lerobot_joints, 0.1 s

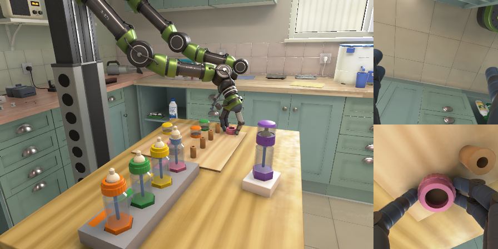R joints -20 31 49 -39 -63 -108, 664 -80 885, 0 0 -100, -77 64 0, 42, tips 0 -30 146, 12 30 147, -12 29 147. L joints 0 39 37 0 -116 0, 601 221 895, 0 0 -100, -100 0 0, 126, tips 0 75 145, 12 -74 147, -12 -74 147. Torso joints 765. Base. Camera 748 -1087 1262, -26 91 -33, 96 26 -2
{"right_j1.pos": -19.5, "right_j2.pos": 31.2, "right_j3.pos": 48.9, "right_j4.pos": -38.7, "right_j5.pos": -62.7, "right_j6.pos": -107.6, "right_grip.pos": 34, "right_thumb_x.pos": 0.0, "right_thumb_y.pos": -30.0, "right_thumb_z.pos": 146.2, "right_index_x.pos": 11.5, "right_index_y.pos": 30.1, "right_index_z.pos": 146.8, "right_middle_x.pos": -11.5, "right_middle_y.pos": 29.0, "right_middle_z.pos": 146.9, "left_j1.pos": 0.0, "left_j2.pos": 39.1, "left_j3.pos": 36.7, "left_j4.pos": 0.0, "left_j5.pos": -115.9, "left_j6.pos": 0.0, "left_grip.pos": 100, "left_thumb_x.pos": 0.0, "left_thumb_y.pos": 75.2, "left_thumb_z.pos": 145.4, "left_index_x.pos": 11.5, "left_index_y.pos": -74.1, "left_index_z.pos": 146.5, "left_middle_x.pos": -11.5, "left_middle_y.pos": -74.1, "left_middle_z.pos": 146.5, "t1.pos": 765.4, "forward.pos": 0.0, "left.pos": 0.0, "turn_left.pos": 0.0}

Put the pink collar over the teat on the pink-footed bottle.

{"right_j1.pos": -19.6, "right_j2.pos": 30.8, "right_j3.pos": 50.4, "right_j4.pos": -38.2, "right_j5.pos": -63.7, "right_j6.pos": -108.5, "right_grip.pos": 20, "right_thumb_x.pos": 0.0, "right_thumb_y.pos": -17.2, "right_thumb_z.pos": 141.6, "right_index_x.pos": 11.5, "right_index_y.pos": 20.3, "right_index_z.pos": 144.2, "right_middle_x.pos": -11.5, "right_middle_y.pos": 19.9, "right_middle_z.pos": 144.3, "left_j1.pos": 0.0, "left_j2.pos": 39.1, "left_j3.pos": 36.8, "left_j4.pos": 0.0, "left_j5.pos": -115.9, "left_j6.pos": 0.0, "left_grip.pos": 100, "left_thumb_x.pos": 0.0, "left_thumb_y.pos": 75.2, "left_thumb_z.pos": 145.4, "left_index_x.pos": 11.5, "left_index_y.pos": -74.1, "left_index_z.pos": 146.5, "left_middle_x.pos": -11.5, "left_middle_y.pos": -74.1, "left_middle_z.pos": 146.5, "t1.pos": 765.3, "forward.pos": 0.1, "left.pos": 0.0, "turn_left.pos": 0.0}
